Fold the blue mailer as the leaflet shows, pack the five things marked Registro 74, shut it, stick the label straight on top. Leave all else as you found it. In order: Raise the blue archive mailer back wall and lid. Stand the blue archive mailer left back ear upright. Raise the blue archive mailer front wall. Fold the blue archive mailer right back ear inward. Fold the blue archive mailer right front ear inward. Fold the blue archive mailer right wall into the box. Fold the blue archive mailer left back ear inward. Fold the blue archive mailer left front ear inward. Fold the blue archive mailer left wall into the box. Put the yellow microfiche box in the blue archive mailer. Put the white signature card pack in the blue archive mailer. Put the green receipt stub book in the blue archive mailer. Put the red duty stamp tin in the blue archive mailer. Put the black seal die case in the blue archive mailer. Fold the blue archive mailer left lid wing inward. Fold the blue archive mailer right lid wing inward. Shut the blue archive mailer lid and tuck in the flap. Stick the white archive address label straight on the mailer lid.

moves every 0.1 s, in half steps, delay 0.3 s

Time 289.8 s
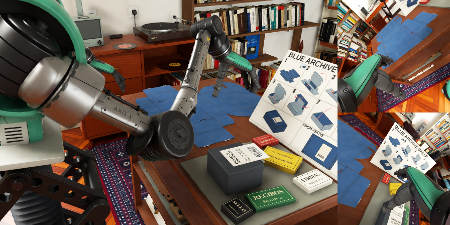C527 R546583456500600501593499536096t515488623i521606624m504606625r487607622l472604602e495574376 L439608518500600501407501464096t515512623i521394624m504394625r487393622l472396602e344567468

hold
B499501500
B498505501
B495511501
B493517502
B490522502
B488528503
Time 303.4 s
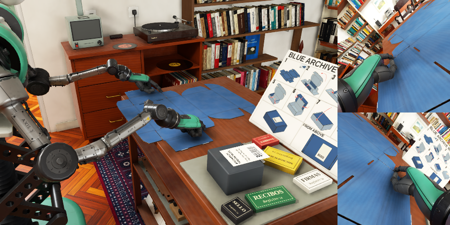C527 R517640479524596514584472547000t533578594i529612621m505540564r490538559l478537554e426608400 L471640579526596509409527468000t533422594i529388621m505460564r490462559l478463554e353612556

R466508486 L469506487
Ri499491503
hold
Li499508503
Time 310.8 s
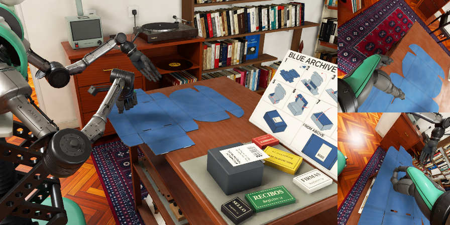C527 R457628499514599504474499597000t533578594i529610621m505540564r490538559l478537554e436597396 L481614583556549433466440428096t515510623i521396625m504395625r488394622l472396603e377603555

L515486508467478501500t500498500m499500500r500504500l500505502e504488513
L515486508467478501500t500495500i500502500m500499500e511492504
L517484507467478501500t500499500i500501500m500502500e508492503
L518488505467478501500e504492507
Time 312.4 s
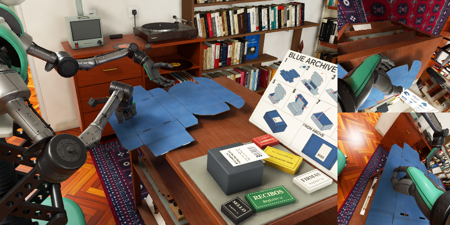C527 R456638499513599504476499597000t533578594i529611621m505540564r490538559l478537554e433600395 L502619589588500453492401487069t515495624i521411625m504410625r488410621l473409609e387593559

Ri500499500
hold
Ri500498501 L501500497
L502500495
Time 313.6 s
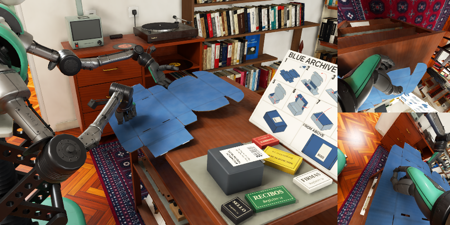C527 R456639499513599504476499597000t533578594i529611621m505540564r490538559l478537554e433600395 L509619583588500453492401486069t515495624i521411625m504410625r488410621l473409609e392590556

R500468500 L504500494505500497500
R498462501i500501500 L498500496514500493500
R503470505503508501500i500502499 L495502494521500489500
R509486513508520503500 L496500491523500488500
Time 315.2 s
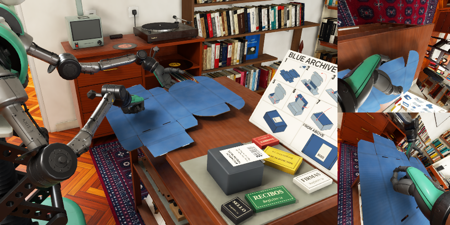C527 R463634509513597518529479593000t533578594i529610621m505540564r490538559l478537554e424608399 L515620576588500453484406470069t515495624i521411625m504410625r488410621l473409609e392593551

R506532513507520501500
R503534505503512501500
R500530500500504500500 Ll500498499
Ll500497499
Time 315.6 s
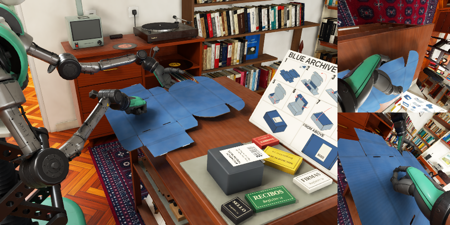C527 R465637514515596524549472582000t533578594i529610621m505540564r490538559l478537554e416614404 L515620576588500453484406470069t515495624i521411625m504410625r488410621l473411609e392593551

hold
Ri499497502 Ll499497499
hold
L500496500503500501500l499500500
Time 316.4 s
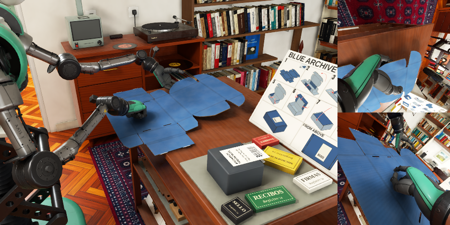C527 R465640515517595527553468578000t533578594i529615620m505540564r490538559l478537554e412615405 L515619576588500453483406469069t515495624i521411625m504410625r488410621l473406608e392594551

Ri499491504 L484470486530512488500l500502501e464516518
Ri499490504 L482474487529512486500
Ri498489504 L482478487529512486500
Ri498489504 L482480487529512486500e474522497
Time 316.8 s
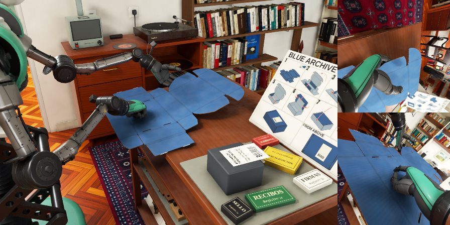C527 R465640515518594528553467578000t533578594i529614620m505540564r490538559l478537554e412615404 L512614573585503447475414455070t515495624i521411625m504410625r488410621l472407608e386598554

Ri498489504 L480478487528512484500
L480478487528512484500
L479480488528512484500
Ri498489504 L476482487527512482500i500503501
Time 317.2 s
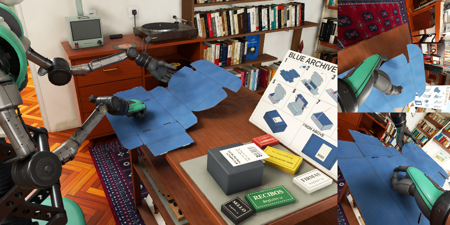C527 R465640515518594529553466578000t533578594i529613620m505540564r490538559l478537554e412615404 L508609570581506442462428441070t515495624i521409625m504410625r488410621l472408608e380601556

Ri498488504 L476484487526514480500i500504501l501499500
L476484487527514482500i500505501
Ri499487504 L473484487527514482500i500506501
L473484487526514480500
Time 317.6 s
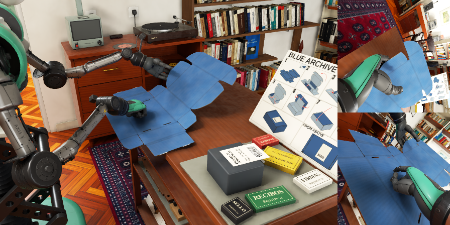C527 R465640515518594529553466578000t533578594i529613620m505540564r490538559l478537554e412615404 L503605567577508437450446432071t515495624i521408625m504410625r488410621l472409609e373605557

Ri499486504 L471488487526514480500i500506500
L469490487524514481500
L467490487524514481500i501506500
Ri498486504 L467490487523514479500
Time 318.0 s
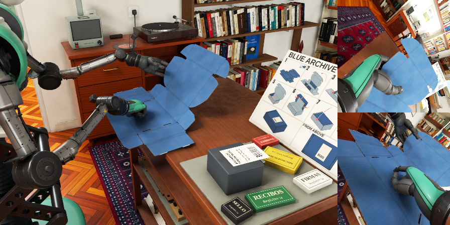C527 R466640515518594528553467578000t533578594i529612621m505540564r490538559l478537554e412615405 L497602565572511432438467429070t515495624i521409626m504410625r488410621l473410609e366607559

L467490487523512479500
L467490487522512480500
L467494487522514482500i501503500
L465496488522514480500
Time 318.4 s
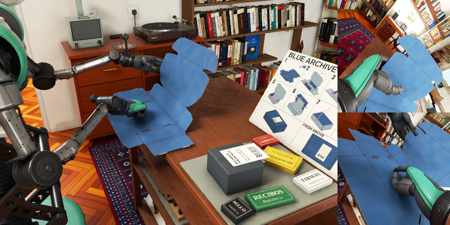C527 R466640515518594528553467578000t533578594i529611621m505540564r490538559l478537554e412615405 L490600562567514427428488431069t515495624i521411625m504410625r488410621l473410609e359608561

Ri499486504 L464498487522512480500i501501500
L462500487520512481500
L464500487520512481500
L463500489522512480500i500501500
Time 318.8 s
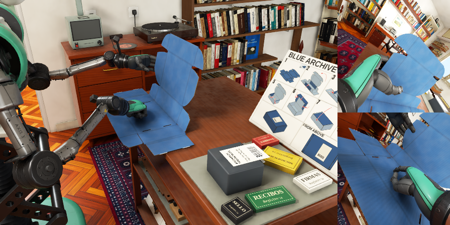C527 R466640515517595528553467578000t533578594i529611621m505540564r490538559l478537554e412615405 L483598560563517424423508437068t515495624i521413625m504410625r488410621l473410609e353609562

L457504486524516481500
Ri498485504 L450510485529518481500i500500501
L445512483529518481500
L445514483530518480500
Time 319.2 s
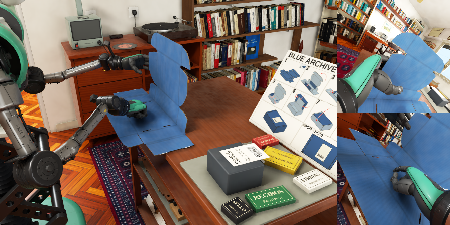C527 R466640515517595528553467578000t533578594i529610621m505540564r490538559l478537554e412615405 L475598557560520422420527446069t515495624i521412625m504410625r488410621l473410609e348611558

Ri498485505 L447520484530520480500i500502500
L453524486530518480500i500501500
L469518491521512488500
Li500502500
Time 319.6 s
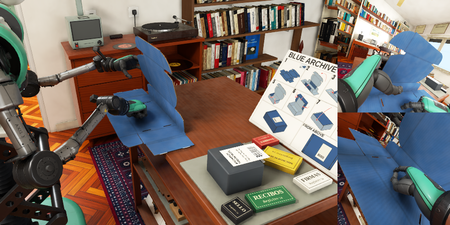C527 R466640515517595528553467578000t533578594i529610621m505540564r490538559l478537554e412615405 L464601554554529421420547463070t515495624i521410626m504410625r488410621l473410609e342614555

Ri498486504
hold
Li500502499
Ri499486504
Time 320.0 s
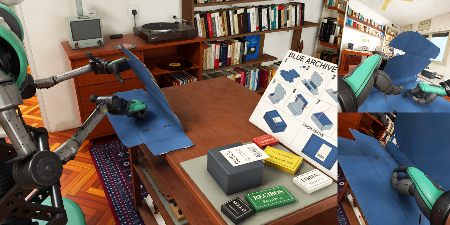C527 R466640515517594528553467578000t533578594i529610622m505540564r490538559l478537554e412615405 L457604552550536421422558477070t515495624i521410626m504410625r488410621l473410609e339615553

hold
L503502501
hold
Li500502501
hold
Ri498486503
hold
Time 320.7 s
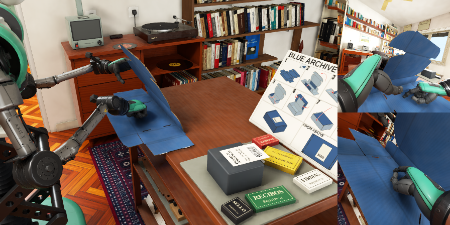C527 R466640515518594528553467578000t533578594i529610622m505540564r490538559l478537554e412615405 L457605552550536421422558477070t515495624i521411625m504410625r488410621l473410609e340615553

L489508496506504495500
L471518490518510487500
Ri498485504 L477514494513508491500
Ri498484504 L511496504494496505500
L541478511477488516500i501502500e515492517
L554472514470484520500
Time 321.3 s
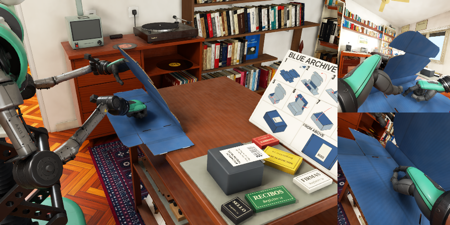C527 R466640515517595528553467578000t533578594i529610621m505540564r490538559l478537554e412615405 L454606552549538422424562482070t515495624i521411625m504410625r488410621l473410609e338615552

Ri498484505 L552474514470484520500
Ri498484505 L547482514473484518500
L545488513477486516500i499500500
L545492513477486516500
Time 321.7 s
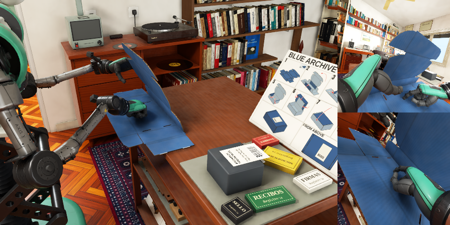C527 R466640515517595527553467578000t533578594i529610621m505540564r490538559l478537554e413615405 L460603553551533420421554472069t515495624i522412626m504410625r488410621l473410609e340614554

L545492513477484516500
L544492512477484516500i500499500
L543494510478486518500
Ri499485504 L542498513478486520500
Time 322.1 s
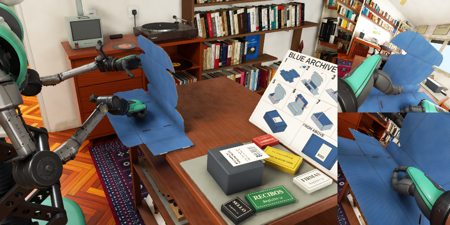C527 R466640515517595528553467578000t533578594i529610621m505540564r490538559l478537554e412615405 L469600556555525420419539456069t515495624i521412625m504410625r488410621l473410609e345613557

L540502513478486520500
L540502513478486520500
L540502513478488520500
L540502513479488521500i500499500
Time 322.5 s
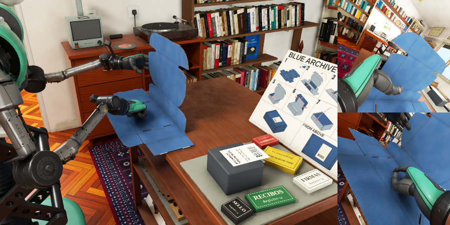C527 R466640515518595528553467578000t533578594i529610621m505540564r490538559l478537554e412615405 L478598558560519422420521443069t515495624i521411625m504410625r488410621l473410609e349610561

L539506512479486521500
L537510511477486521500
Ri498485504 L534512510476486519500
L535512512476486519500
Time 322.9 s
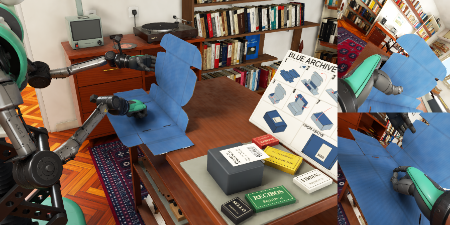C527 R466640515518595528553467578000t533578594i529610621m505540564r490538559l478537554e412615405 L486599561564516425424500435070t515495624i521411625m504410625r488410621l473410609e355606564

L535512512477486521500i500501500
L535512512477486521500
L533512513476486519500
L530514512474486520500
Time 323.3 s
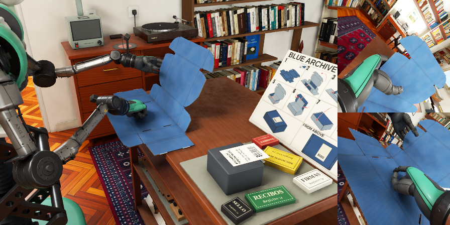C527 R466640515518595528553467578000t533578594i529610621m505540564r490538559l478537554e412615405 L493600563569512429431479430070t515495624i521410625m504410625r488410621l473410609e361606563

L529516513472486521500
L529516513472486521500
L519516529477488516500
L499512556483492511500
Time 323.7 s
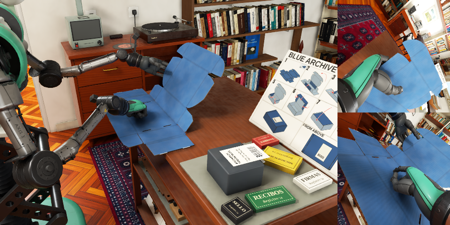C527 R466640515518595528553467578000t533578594i529610621m505540564r490538559l478537554e412615405 L500603566574510433442458430070t515495624i521411625m504410625r488410621l473410609e369605560

Ri498485504 L483514578487494509500
L478510587488494508500
L483510569492496506500e495482527
L491504536
